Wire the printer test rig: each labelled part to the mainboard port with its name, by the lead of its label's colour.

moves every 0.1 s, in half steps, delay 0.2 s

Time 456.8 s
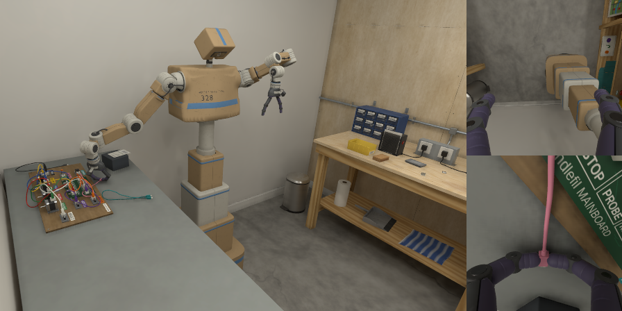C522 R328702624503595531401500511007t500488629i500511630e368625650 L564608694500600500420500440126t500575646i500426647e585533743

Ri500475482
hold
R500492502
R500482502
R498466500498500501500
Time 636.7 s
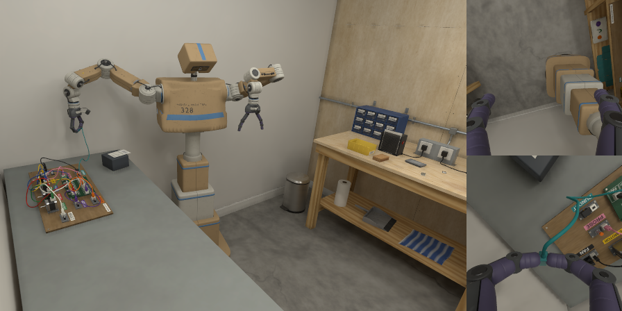C522 R280649671500600500494500400004t500488629i500509630e315561709 L532629675500600500408500461126t500575646i500426647e565554716

hold
hold
R501500502 L501500502
R501510502e500510498 L501510502e500512500
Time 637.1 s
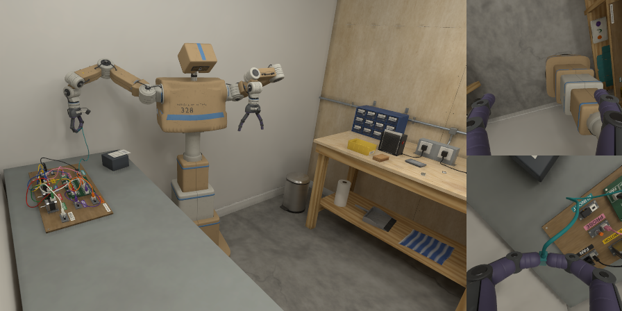C522 R280649671500600500494500400004t500488630i500509630e315561709 L533629675500600500408500461126t500575646i500426647e565554717

R501524502e501524496 L501526504e500528500
R501540502e501538496 L501542504e500544498
R501548502e500544498 L501550502e503548497
R501548504e500544498 L501550502e501548496
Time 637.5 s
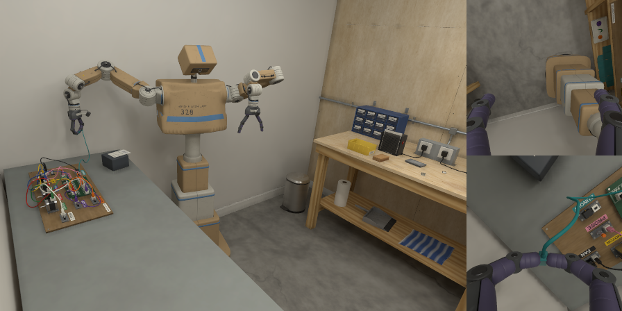C522 R280655671500600500494500400004t500488630i500509630e315566708 L533634675500600500408500461126t500575646i500426647e566559716

R501544504e500542498 L501544502e500544498
R501538504e500540498 L501540504e500542500
R501536502e503538497 L501538504e500540500
R501526502e505532497 L501528502e498536501
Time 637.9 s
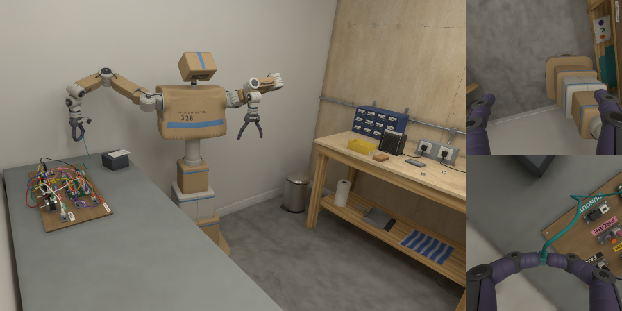C522 R280665672500600500494500400004t500488630i500509630e315575708 L533645675500600500408500461126t500575646i500426647e566569716

R501514502e505520497 L501514502e498522501
hold
hold
hold
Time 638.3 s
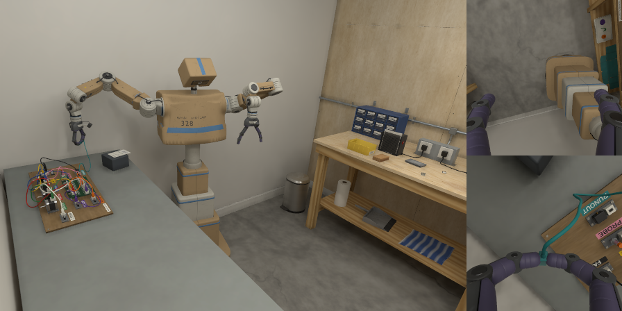C522 R280669671500600500494500400004t500488630i500509630e316579708 L533649675500600500408500461126t500575646i500426647e566574717

hold
R501498494499504498500
R502500482498510493500
R504500468495518488500
R508502459492528484500
